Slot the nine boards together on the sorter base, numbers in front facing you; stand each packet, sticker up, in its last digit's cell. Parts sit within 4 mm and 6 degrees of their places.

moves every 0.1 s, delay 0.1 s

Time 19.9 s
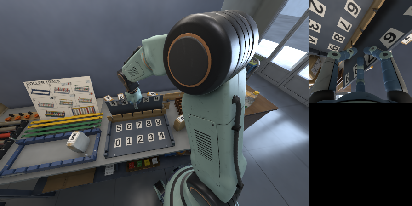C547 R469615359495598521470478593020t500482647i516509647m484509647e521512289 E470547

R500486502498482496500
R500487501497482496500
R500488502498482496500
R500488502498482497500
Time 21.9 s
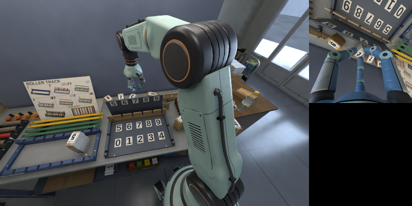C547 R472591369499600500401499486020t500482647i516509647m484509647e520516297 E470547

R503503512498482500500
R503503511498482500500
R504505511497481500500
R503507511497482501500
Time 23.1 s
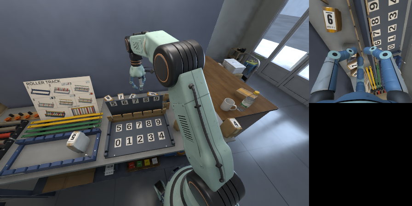C547 R475601380501599488446490417020t500482647i516509647m484509647e515527312 E470547

R501513502497482502500
R500513502497482502500
R500513501497482503500
R500512500497482503500
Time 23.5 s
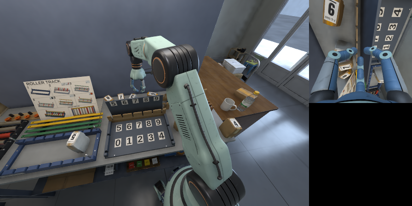C547 R475607381502599484471485406020t500482647i516509647m484509647e514531316 E470547

R500513500497482503500
R500513501497482503500
R500516501497482503500
R500521500497483504500
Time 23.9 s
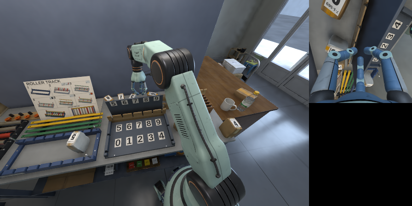C547 R475612381503598480499480402020t500482647i516509647m484509647e513534319 E470547

R500533499498488503500
R501544499499494501500
R500542500
R500532500
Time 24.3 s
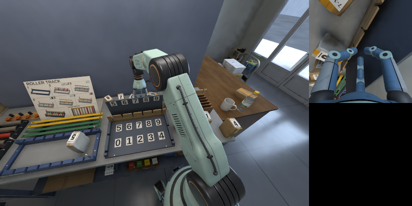C547 R475628381504597477514477404020t500482647i516509647m484509647e511539322 E470547

R500518499
hold
hold
hold
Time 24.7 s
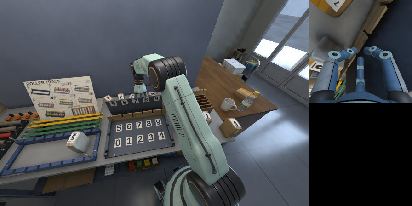C547 R475635381504597477514477404020t500482647i516509647m484509647e510542324 E470547

R503507497
R506514495
R506515495
R504514496500499501500
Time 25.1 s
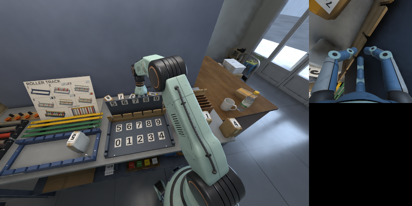C547 R477638380504597478514477404020t500482647i516509647m484509647e511542324 E470547

R502512498
R501510499500500500500
R500506500
hold
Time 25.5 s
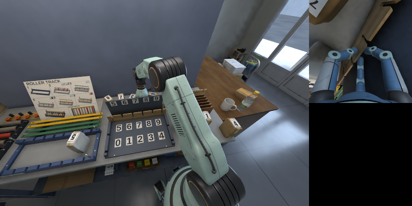C547 R478643379503597478515477404020t500482647i516509647m484509647e511542325 E470547

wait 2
Rt500505500i495498500m505498500
hold
Rt500505500i495498500m505498500
Rt500506500i495497500m505497500
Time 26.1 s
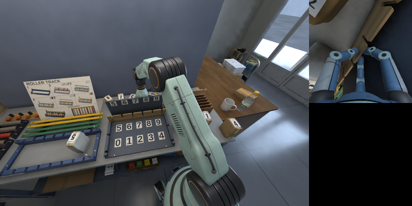C547 R478644379503597478515477404013t500486647i513508647m487508647e511543325 E470547

Rt500500499i495497500m505497500
Ri495496499m505496499
Ri494495499m506495499
Rt500508497i493495495m507495495
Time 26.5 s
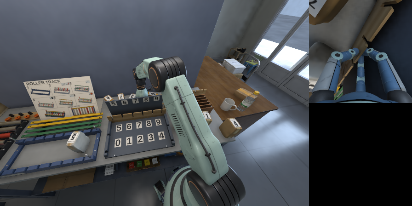C547 R478644379503597478515477404007t500486647i508506648m492506648e511543325 E470547

Rt500518492i482489487m517489487
Rt500526485i473484476m527484476
R500492500t500527483i472483474m528483474
R500479500m527483475
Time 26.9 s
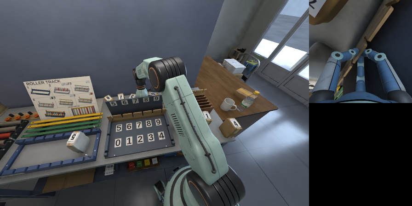C547 R478644379503597478515477404001t500488647i505504646m495504646e511543325 E470547

R500465501501500500500i473483475
R500453501502500500500
R500446500502500501500t500525484
R500445500502499501500
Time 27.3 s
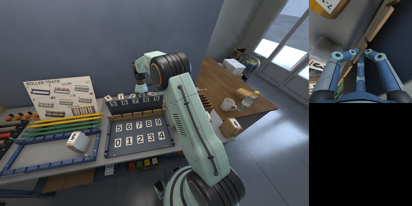C547 R478627379503598480515480403000t500488646i505504645m495504645e514534319 E470547

R500445500502499501500
R499446500503500501500
R499450496503500501500
R500456490502500501500
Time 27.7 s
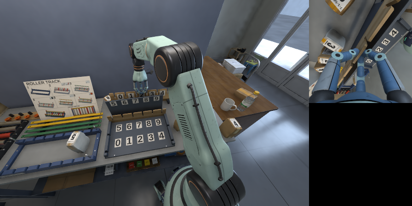C547 R478606379501599483516483403000t500488646i505504645m495504645e516528314 E470547

R500465480502500501500
R500475470502499501500
R500486460502499501500
R500496452502500500500
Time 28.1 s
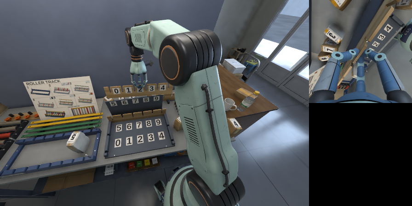C547 R478590371499599487517488402000t500488646i505504645m495504645e520519303 E470547

R500504448502500500500
R500510446502500501500
R501514448502500501500
R501517449502499501500
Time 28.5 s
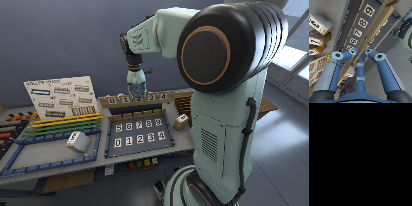C547 R478592348498600491517492402000t500488646i505504645m495504645e527509285 E470547

R500520451502499501500
R500523451503499501500
R501526454
R501531457502500501500
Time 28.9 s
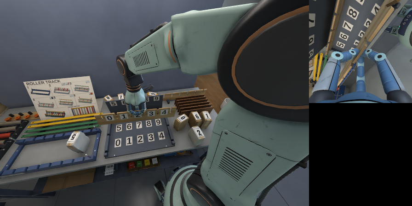C547 R478602324497600496518497402000t500488646i505504645m495504645e537504270 E470547

R500536463502500501500
R501542468
R501542477501500500500
R500536488
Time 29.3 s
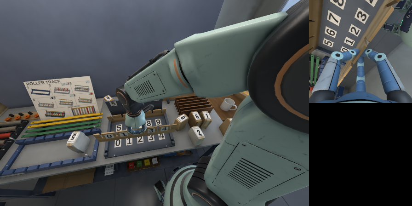C547 R479617310496600498518499402000t500488646i505504645m495504645e537503269 E470547

R500524495
R501511498
hold
hold
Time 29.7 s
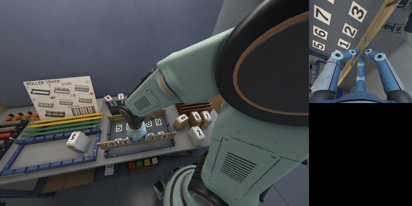C547 R479628306496600499518500402000t500488646i505504645m495504645e532505273 E470547

hold
R500505499500499501500
R500511498501499501500
R500514499
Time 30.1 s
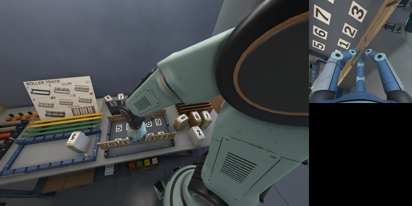C547 R479629306496600499519500402000t500488646i505504645m495504645e532505273 E470547

R501514499
R502512500
R503510501
R501509500501500499500
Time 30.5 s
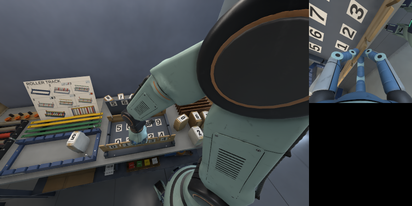C547 R479635306495600500519501402000t500488646i505504645m495504645e528506276 E470547

R499510499501500498500
R498511499500500497500
R497510500500500497500
R498506500
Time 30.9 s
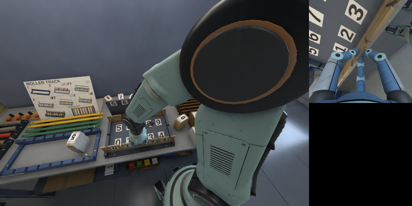C547 R479640306498600501519501402000t500488646i505504645m495504645e524507278 E470547

hold
hold
Rt500520489i479487483m521487483
R500499500t500507497i492495495m508495495
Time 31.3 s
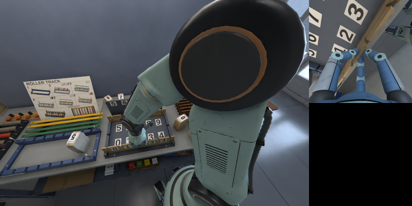C547 R479641306499600501519501402001t500488646i505504645m495504645e522508280 E470547

Rt500499500i501500500m499500500
R500499500t500497500i503501500m497501500
Rt500496499i504502499m496502499
Rt500495499i507503500m493503500
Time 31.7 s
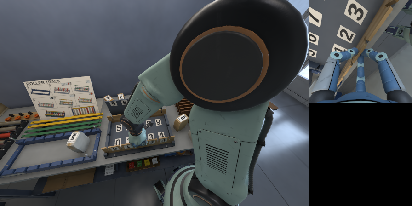C547 R479641306499600501519501402007t500485647i507505646m492505646e522508279 E470547

Ri507503501m493503501
Rt500499500
Rt500502501
R500498500t500502500
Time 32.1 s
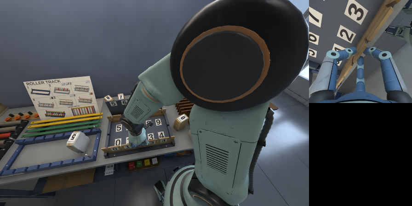C547 R479641306499600501519501402019t500481646i514508646m486508646e522508279 E470547

R500486500
R501473501
R504461506500505500500
R507455511500511500500
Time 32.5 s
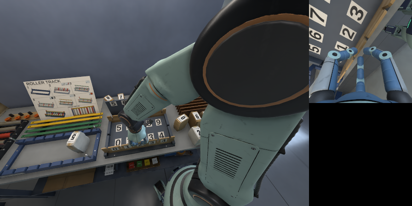C547 R479633306499600501518501402018t500483646i514508646m485508646e527506276 E470547

R510460514500515500500
R513469517500518499500
R514477519499518499500
R514481521500519500500
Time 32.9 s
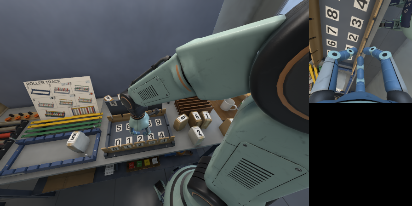C547 R484616313499600501494501400018t500483646i514508646m485508646e538503269 E470547

R516484522500519500500
R517486522500519499500
R517488523500519499500
R517491523500518500500
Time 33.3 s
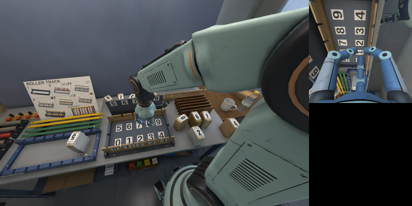C547 R491609323499600500465500406018t500483646i514508646m485508646e540503267 E470547

R518492524500518500500
R518493524500519499500
R518494525501519499500
R518495524501519499500
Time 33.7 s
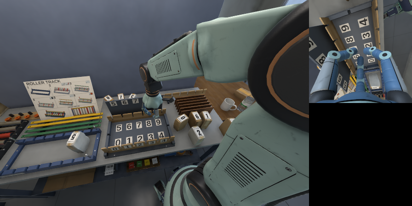C547 R499606333499600500440500420018t500483646i514508646m485508646e539503268 E470547

R519495524500519500500
R519496524500518500500
R519497525500519499500
R518498525500519499500
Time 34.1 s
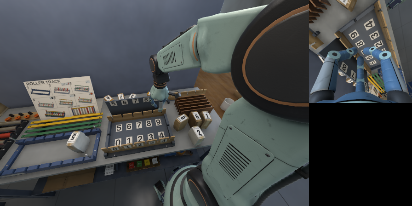C547 R507604344499600500420499440018t500483646i514508646m485508646e538504272 E470547

R518499525501519500500
R519499525501519500500
R519499525500518499500
R519500525500518499500
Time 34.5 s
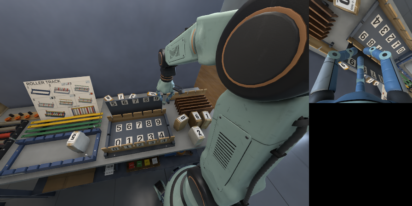C547 R515603355499600500406499466018t500483646i514508646m485508646e537505278 E470547

R519501525500519500500
R519501525501519500500
R519501525501519499500
R519501525500519499500
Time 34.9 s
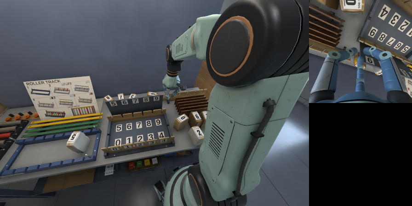C547 R523603366499600500400499493018t500483646i514508646m485508646e536508286 E470547

R519502525500519500500
R519502525500519500500
R518502524500519499500
R518503524501518499500
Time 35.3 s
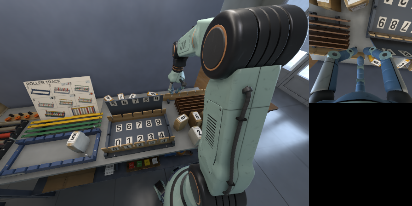C547 R532604378500600499403500523018t500483646i514508646m485508646e538511296 E470547

R518504524501518500500
R519505524500519500500
R519506524500519500500
R519506525501519499500
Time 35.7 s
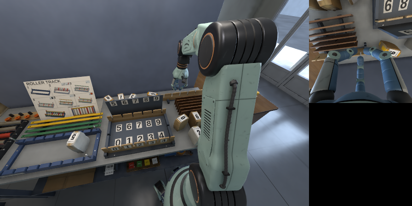C547 R540606388500600500413500549018t500483646i514508646m485508646e540516305 E470547

R518506525501519499500
R518507524500519500500
R518509523500519500500
R518511524500519499500
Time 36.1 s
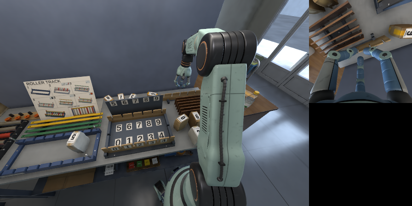C547 R548608399500600499431500572018t500483646i514508646m485508646e543523315 E470547

R518512523501519499500
R517513522501518500500
R517516522500518500500
R516520521500519500500
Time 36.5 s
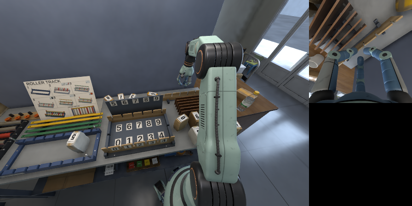C547 R555614410500600500454500589018t500483646i514508646m485508646e547531325 E470547

R516528521501518500500
R515534520501516499500
R510535513500511499500
R505530506500506500500
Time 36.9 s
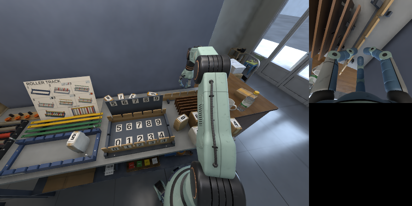C547 R562627418500600499479501598018t500483646i514508646m485508646e551544334 E470547

R502518502501502500500
hold
hold
hold
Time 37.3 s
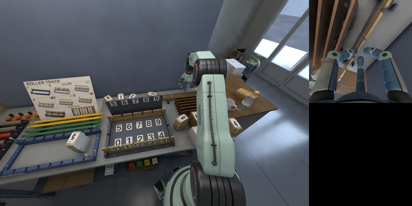C547 R563633419500600500482500598018t500483646i514508646m485508646e552548337 E470547

R501508501
R502515501
R502516500
R502513500
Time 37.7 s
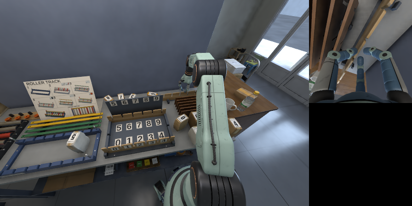C547 R563637420500600500482500598018t500483646i514508646m485508646e552549338 E470547

R501511500
R500510500
R499506500
hold
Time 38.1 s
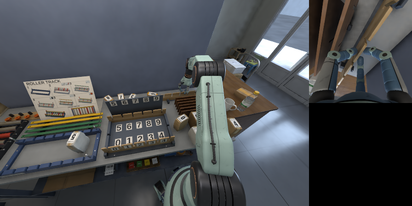C547 R563642420500600500482500598018t500483646i514508646m485508646e552551339 E470547

R500500500
hold
Rt500504500i496498500m504498500
hold
Rt500504500i496497500m504498500
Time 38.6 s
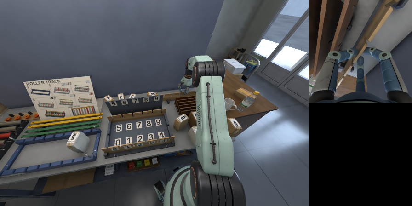C547 R563642420500600500482500598015t500485646i513508647m487508647e552552339 E470547

Rt500504500i496497500m504497500
Rt500499500i496497500m504497500
Rt500499500i500500499m505497500
Ri501500499m505497499
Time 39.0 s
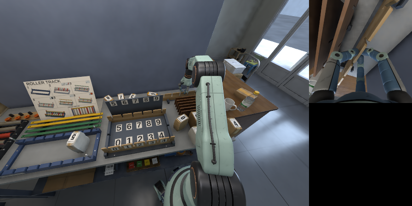C547 R563642420500600500482500598008t500486647i509506647m491506647e552552339 E470547

Rt500501499i499499499
Rt500511495i487492493m512493492
Rt500520490i476486484m522487483
R500498500t500526484i471483475m528483474
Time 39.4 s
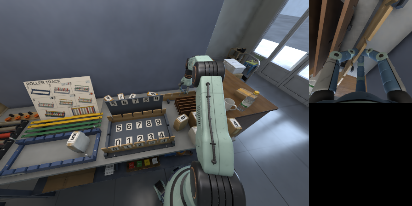C547 R563642420500600500482500598003t500486646i507504645m495504646e552552339 E470547

R500489500t500524485i472484477
R500479500i473484477
R500470500
R500463500
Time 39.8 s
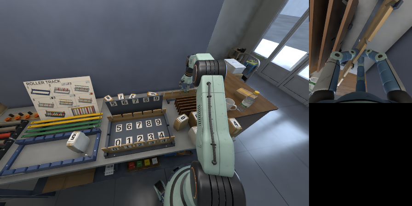C547 R563636420500600500482500598001t500488646i505504645m495504645e552550338 E470547

R500455501
R499450500
R496448496
R491449492500500501500
